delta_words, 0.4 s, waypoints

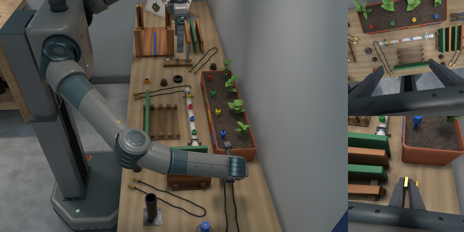R 202 1011 748, 2 84 55, 100 0 -3, 15. L 20 618 1117, 0 100 0, 6 0 -100, 128. Base. Camera 1055, 0 68 73, 100 0 0

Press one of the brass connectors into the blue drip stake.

R left 11 up 101 away 28 tipnear 22 ccw 18 tipright 3 close 15 L right 0 B500500500
